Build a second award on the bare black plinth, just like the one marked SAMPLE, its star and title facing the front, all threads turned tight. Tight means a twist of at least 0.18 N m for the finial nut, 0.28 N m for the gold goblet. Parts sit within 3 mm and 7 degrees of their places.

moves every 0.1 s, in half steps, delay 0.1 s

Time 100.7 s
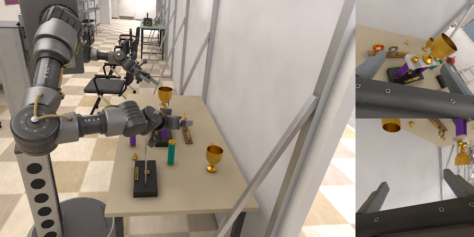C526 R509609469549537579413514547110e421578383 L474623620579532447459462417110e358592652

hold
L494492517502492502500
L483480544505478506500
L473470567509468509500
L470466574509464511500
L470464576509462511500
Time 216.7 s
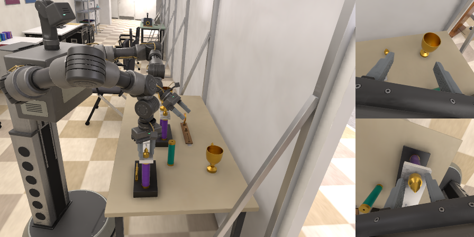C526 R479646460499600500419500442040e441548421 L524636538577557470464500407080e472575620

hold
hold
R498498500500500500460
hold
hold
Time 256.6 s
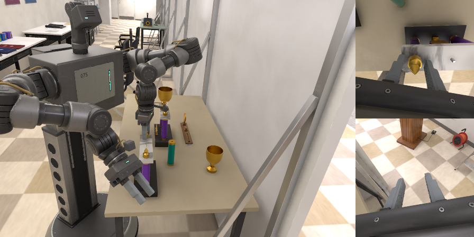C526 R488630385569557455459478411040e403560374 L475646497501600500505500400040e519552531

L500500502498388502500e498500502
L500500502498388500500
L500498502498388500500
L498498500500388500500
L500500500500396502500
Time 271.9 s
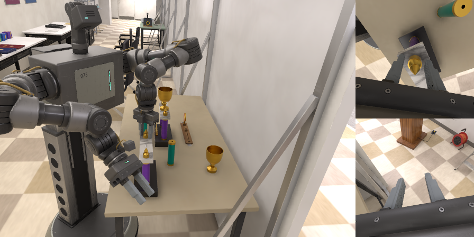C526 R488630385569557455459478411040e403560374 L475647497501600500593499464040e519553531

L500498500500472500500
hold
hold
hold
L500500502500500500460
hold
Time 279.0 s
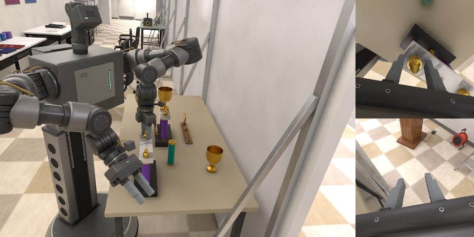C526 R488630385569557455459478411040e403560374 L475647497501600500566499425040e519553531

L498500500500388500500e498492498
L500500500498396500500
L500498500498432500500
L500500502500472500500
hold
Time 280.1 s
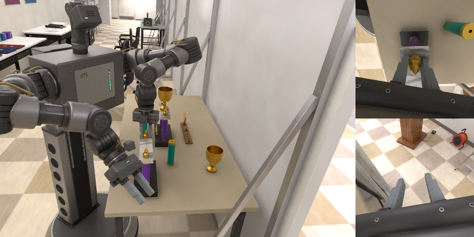C526 R488630385569557455459478411040e403560374 L475647497501600500599499485024e519552531

hold
hold
L500500500500524500500
L500500500500564500500
L500500500500598500500
L500500500500610500500
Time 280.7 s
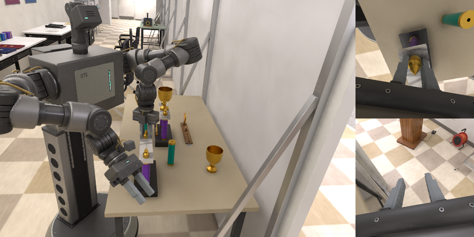C526 R488630385569557455459478411040e403560374 L475647497501600500586499450024e519553531

L500500500500612500500e498498500
L500500500502612500500
L500500500502612500500
L500500500502610500500
L500500500500610500500
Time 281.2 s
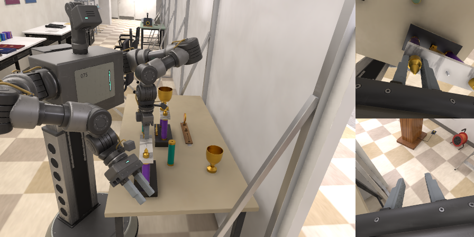C526 R488630385569557455459478411040e403560374 L475647497500600500507500400024e519553531

L500500500500610500500e496496498
L500500502500610500500
L500500502500612498500
L500500502502612498500
L500500502502610498500
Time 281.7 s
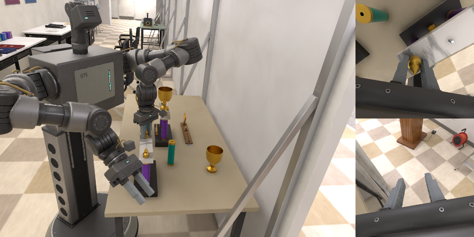C526 R488630384569557455459478411040e403560374 L475647497500600499422500438024e519553531

L500500502502610500500e498498498
L500500502502612500500
L500500502502612498500
L500500502500612498500
L500500502500610500500
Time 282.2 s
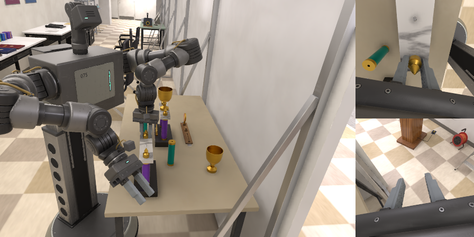C526 R488630384569557455459478411040e403560374 L475647497500600500408500538024e519554531

L500500502500610500500e496496498
L500500502500612498500
L500500502502612498500
L500500502502610498500
L502500502500612500500
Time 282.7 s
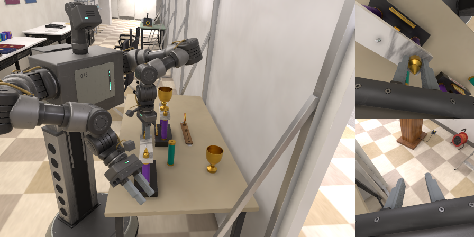C526 R488630384569557455459478411040e403560374 L475647497501600500470501595024e519553531

L502500502500602500500e498496502
L502500502500584500500
L502500502500564498500
L502500502500548498500
L502500500502532500500
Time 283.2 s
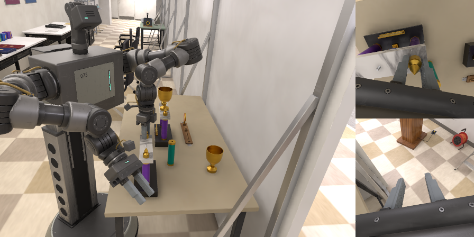C526 R488630384569557455459478411040e403560374 L475647497500600499537501593024e519553531

L502500500502516500500
hold
hold
L502500500500518498500
L502500500500532498500
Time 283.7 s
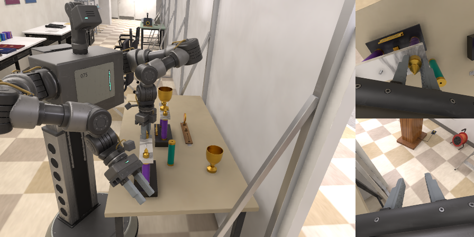C526 R488630385569557455459478411040e403560375 L475647497500600500546500589024e519553531

L502500500500528498500
hold
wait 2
L500500500500502500516
hold
hold
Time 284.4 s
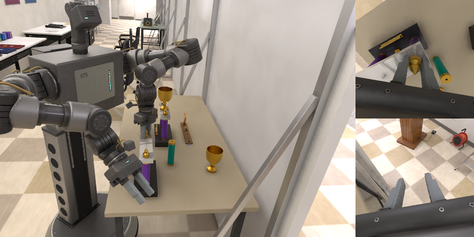C526 R488630385569557455459478411040e403560374 L475647497500600500556500583024e519554531

hold
hold
hold
L500486500
L500464502
L500440502
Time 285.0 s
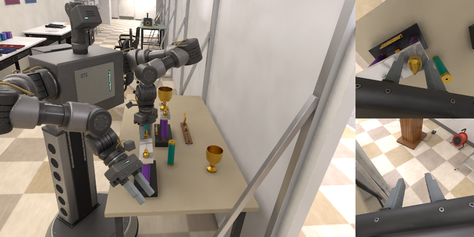C526 R488630384569557455459478411040e403560374 L475646497500600500557500582040e519551532

L498428502
L498422500
L500422500
L500440500e485450526
L500470500
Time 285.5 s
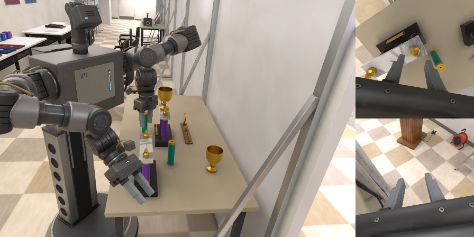C526 R488630385569557455459478411040e403560374 L475627497501600499557500582040e516537539

L500492500
hold
hold
hold
L504502498500496500500
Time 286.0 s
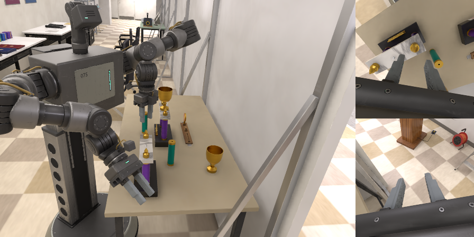C526 R488630384568557455459478411040e403560374 L475625497500600500557500582040e515536540

L513504491500488502500
L528508481501478506500e507510507
L547514473503466508500e511514511
L569522466503456508500e515520512
L591528466503446508500e520526514
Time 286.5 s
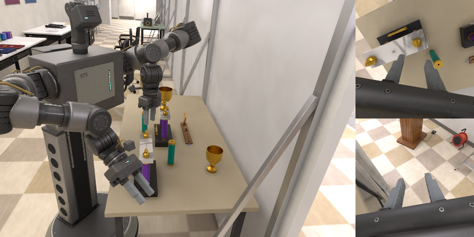C526 R488630385569557455459478411040e403560374 L482627493496600501541500591040e518539541

L615534469503438508500e522528520
L639540479503434506500e525530523
L656546493502430502500e525534525
L666548512502432498500e523534526
L672550532501434494500e523534528
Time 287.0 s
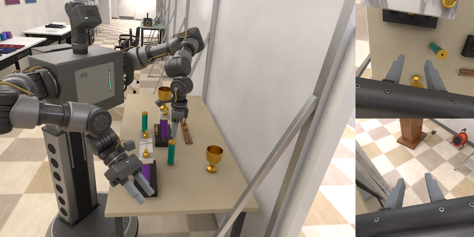C526 R488630385569557455459478411040e403560374 L515637487491600500486499599040e523547546

L664544547501440492500e521532526
L651536556503446490500e517526524
L629528560503454490500e512522521
L605520555503464490500e510516519
L573514542501476492500e507512513
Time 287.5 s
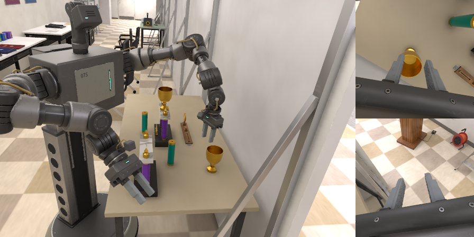C526 R488630385568557455459478411040e403560374 L552647500497600499442499582040e527554552

L539508524501486494500
L515502508
hold
hold
L498500500
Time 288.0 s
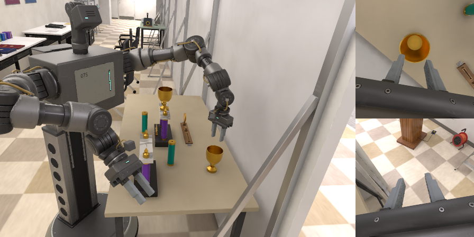C526 R488630385569557455459478411040e403560374 L560648504500600500435500576040e528554553

L498500500500500500540
L498518502500500500540
L498542500500500500540e511536505
L498560500500500500540e515552504
L500562500500500500540
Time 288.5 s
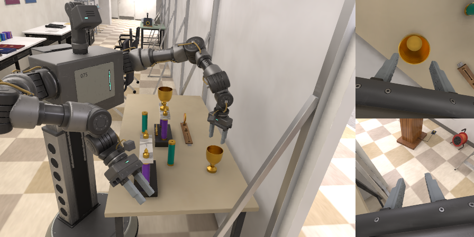C526 R488630385569557455459478411040e403560374 L559653504500600500436500576077e530560553

L500544502
L500520500
hold
hold
hold
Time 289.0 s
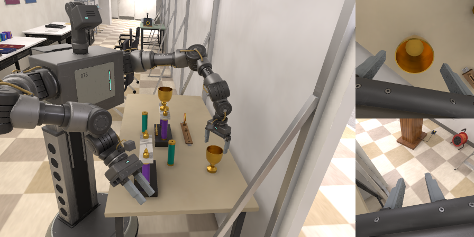C526 R488630385569557455459478411040e403560374 L559661504500600500435500576110e530564552

L500522500
L500544500
L500556502
L502550500
L500530500498500498500
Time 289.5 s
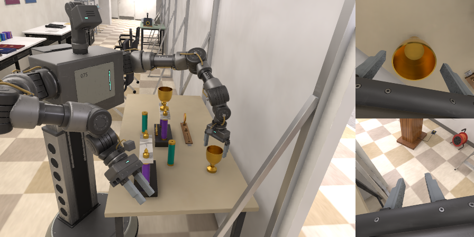C526 R488630385569557455459478411040e403560374 L559669504500600500435500576110e531571551

L498512500
hold
hold
hold
L502500500500500500460
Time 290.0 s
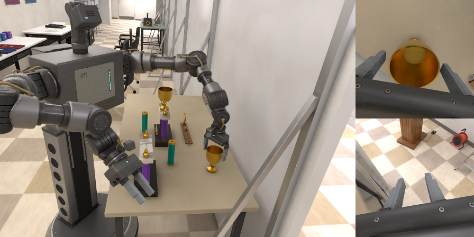C526 R488630385569557455459478411040e403560374 L559672504501600499435501576110e531572551

L500500500500500500460
L500500500500500500460
L498500500500500500460
L500500500500500500460
L500500500500500500490
L500488502500500500490
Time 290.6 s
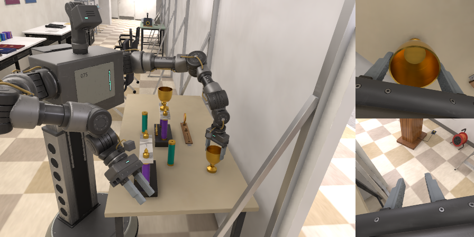C526 R488630385569557455459478411040e403560374 L559672504500600499435501576084e531572551

L500468502500500500490
L485446496500498500500
L460436486500490500500
L433434477500484500500
L415434475500480500500
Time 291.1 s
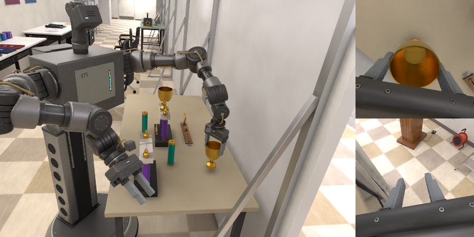C526 R489630385568557455459478411040e403560374 L555662502501600500432501574084e531564554

L406436472500478502500
L404438472500476502500
L402438470500476502500
L402438470500476500500
L402438468500476500500
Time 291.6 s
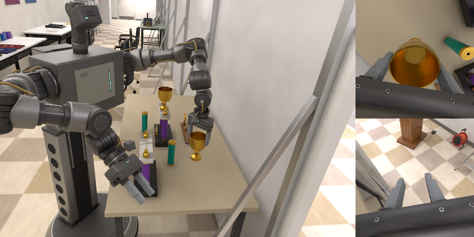C526 R489630385568557455459478411040e403560374 L531646495500600499419501559084e528554552

L402438468500476500500e470444467
L402438470500476502500e464436464
L402438470500474502500e462440462
L402438470500474502500
L402438470500476502500
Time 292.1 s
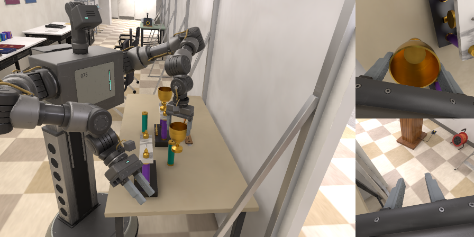C526 R488630385569557455459478411040e403560374 L507631488501600500408501540084e520540544

L402438470500476500500
L402438470500476500500e447446459
L406446472500478500500e440442462
L415462475500480502500e448456463
L438488481500484502500
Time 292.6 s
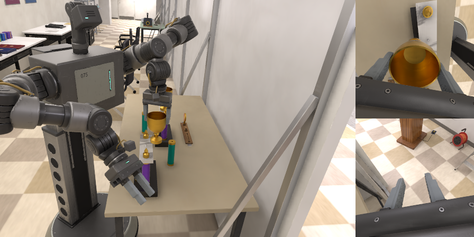C526 R488630384568557455459478411040e403560375 L483617481501600500402501521084e507528534

L469516489
L494528497
L502518500
hold
hold
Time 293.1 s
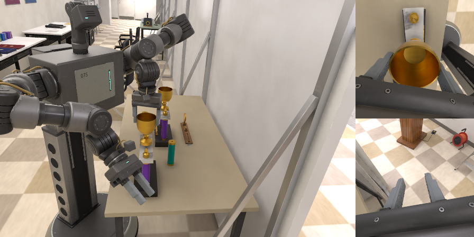C526 R489630385568557455459478411040e403560374 L478620479500600500401500515084e507530531

hold
hold
hold
L500500500
L500502500
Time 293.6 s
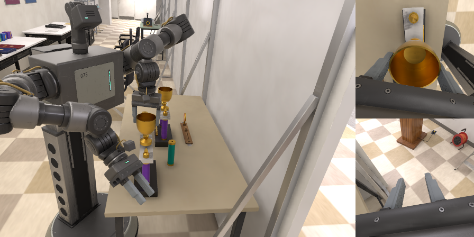C526 R489630385568557455459478411040e403560374 L477620479500600500401500515084e507530531

L500504500500500498500
L500504498
L500504498
L500504500
L500504502
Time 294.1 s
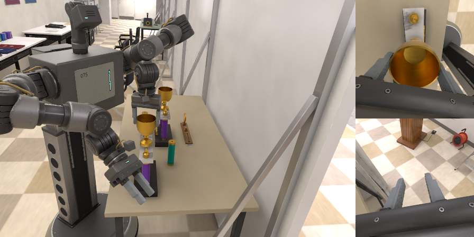C526 R488630384569557455459478411040e403560374 L477621478501600500401501515084e507531529

L500504502
L500508500
L500512500
hold
hold
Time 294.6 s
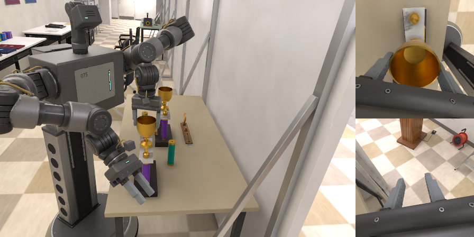C526 R488630385569557455459478411040e403560374 L477623478501600500401501515084e507532529

L500504500500540500500
L500504500500582500500
L500504500500604500500e490488501
L500504500500604500500
L500504500500604500500
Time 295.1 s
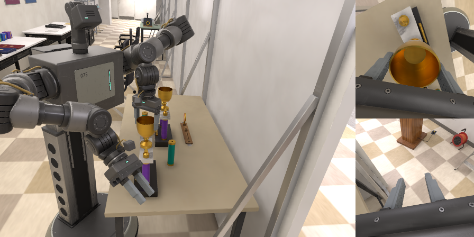C526 R488630385569557455459478411040e403560374 L477623478500600500429500570084e506530530

L500504502500604500500
L500504502500606500500
L500504502500606500500
L500504502500606500500e486486498
L500504502500606500500
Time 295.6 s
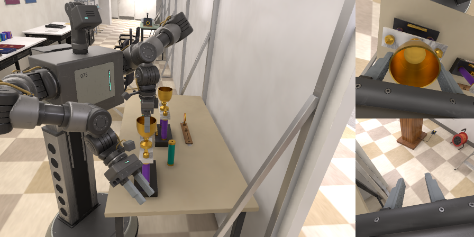C526 R488630385569557455459478411040e403560374 L477623478500600500502500600084e504528530

L500504502500606498500
L500504502500598498500
L500504502500564500500
hold
L500504502500506500500
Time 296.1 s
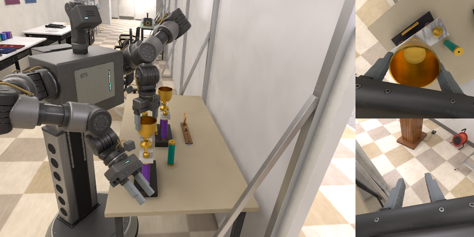C526 R488630385569557455459478411040e403560374 L477623478500600500569500573084e502526530

hold
hold
L500504502500496500518
L500504502500486500500
L500504502502448500500
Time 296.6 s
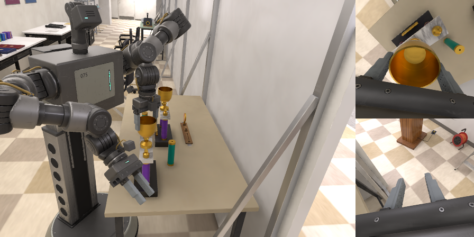C526 R488630385569557455459478411040e403560374 L477623479500600500566500575089e502526530

L500502500500410500500
L500500498500388500500e508510497
L500500500500382500500
L498498500500382500500
L500498500500382500500
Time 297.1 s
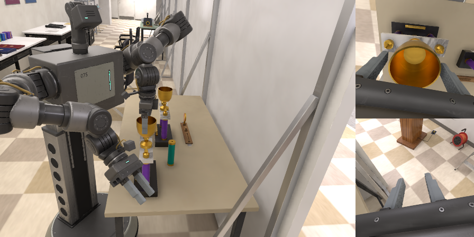C526 R488630385569557455459478411040e403560374 L477624479500600500481500598102e505529529

L500498500500382500500
L500500500500382500500e506510497
L500500502500382498500
L500500502500382498500
L498500500500382500500
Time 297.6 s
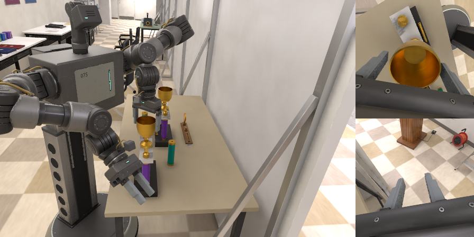C526 R488630385569557455459478411040e403560374 L477623479501600500406500534102e507532529

L500500500500384500500
L502500500500384500500e506510499
L500500500500382500500
L498500500500380500500
L498500500500380498500e496492500
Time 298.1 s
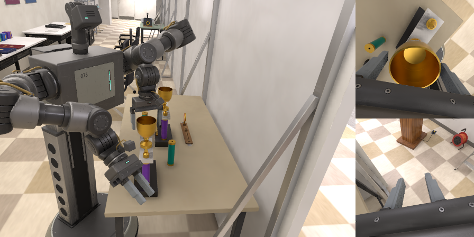C526 R488630385569557455459478411040e403560374 L477623478500600500422500437102e509536528

L502500500500382498500e492486503
L500500502500382500500
L498500502498382500500
L500500500500382500500e504504500
L502500500500382500500e492486501
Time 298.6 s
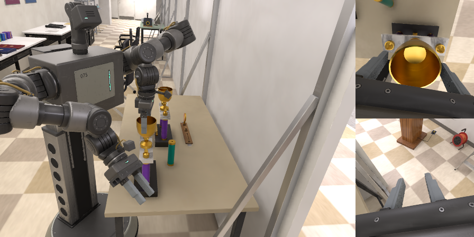C526 R489630385569557455459478411040e403560374 L478623479500600500525500403102e509536529

L500500500500382500500
L498500500500382500500e500502500
L498500500500382500500
L502500500500382500500e498496500
L502500502500382500500e494490501
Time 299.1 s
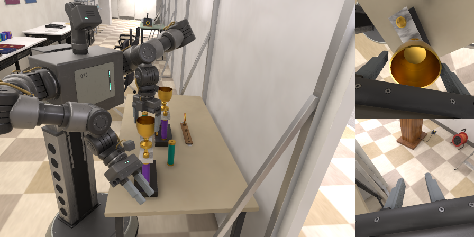C526 R488630385569557455459478411040e403560374 L477623478500600500592500462102e508535528

L500498502500380500500
L498500500500390500500
L500500500500428500500
L500500500500470500500
hold
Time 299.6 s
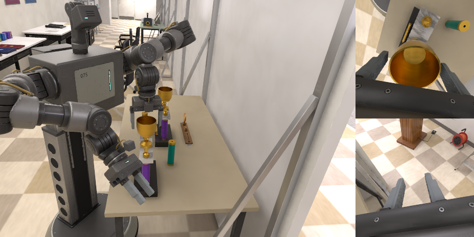C526 R488630385568557455459478411040e403560374 L478623479500600501594500534102e509536528

hold
hold
hold
L502500500500500500460
L502500500500500500460
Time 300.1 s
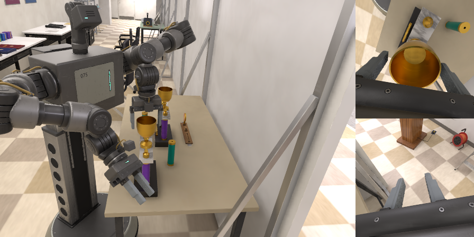C526 R488630385569557455459478411040e403560374 L477623478500600500594500534100e509536528

L500500500500500500460
L498500502500500500460
L500500502500508500490
L500500502500546500490e494488503
L500500502500590500490
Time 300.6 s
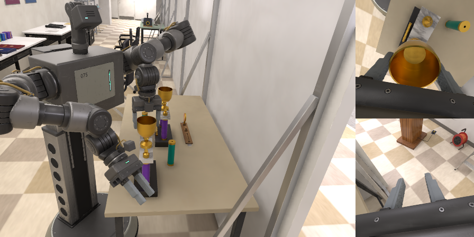C526 R488630384569557455459478411040e403560374 L477623478500600500597500523083e509535528

L500500502500614500500
L500500502500620500500e490486503
L500500502500618500500
L500500502500620500500
L500500502500620500500e490486501
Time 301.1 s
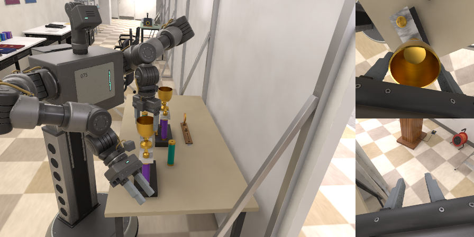C526 R488630384569557455459478411040e403560374 L477623478500600500571500430083e507532529

L500500502500620500500
L500500502500620500500
L500500502502618500500e488484499
L500500502502618500500
L500500500502620500500
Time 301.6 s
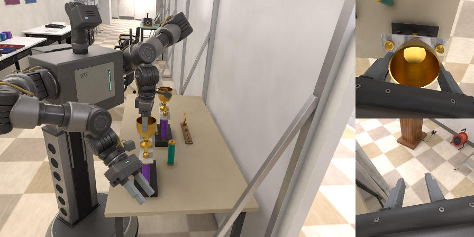C526 R488630385569557455459478411040e403560374 L477623478500600500475500403083e504528530

L500500500502618500500e486486500
L500500500502618500500
L500500500500618500500
L500500500500620500500e486484500
L500500500500620500500
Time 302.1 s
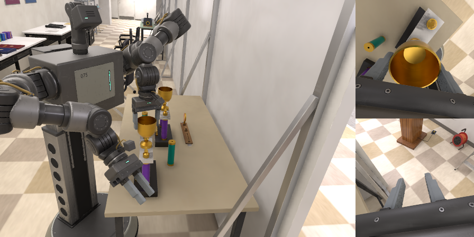C526 R488630385569557455459478411040e403560375 L477623479500600500404500472083e501525530

L500500500500618500500
L500500500500620500500
L500500500500620500500e482484498
L500500500500618500500
L500500500500618500500
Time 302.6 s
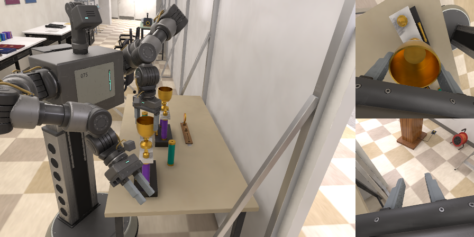C526 R488630385569557455459478411040e403560374 L477623479500600500428500569083e498521530

L500500500500618500500
L500500500500620500500e482484498
L500500500500620500500
L498500500500618500500
L498500500500620500500
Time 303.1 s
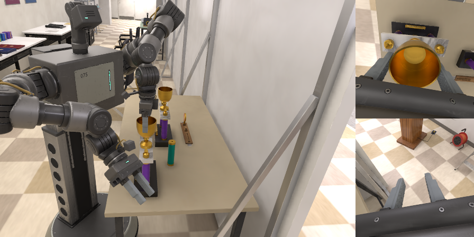C526 R488630385569557455459478411040e403560374 L477624478500600500522500598083e494518530

L500500500500612500500e482486498
L500500500500574500500
hold
L500500502500506500500
hold
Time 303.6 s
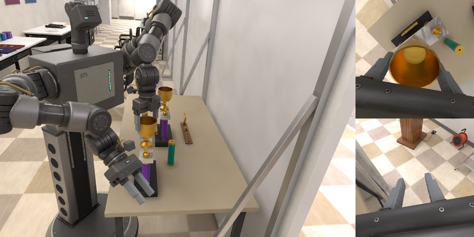C526 R488630385569557455459478411040e403560374 L477624478500600500569500572083e492516529

hold
L500500502500496500519
L500500502500486500500
L500500500500448500500
L500500500500410498500
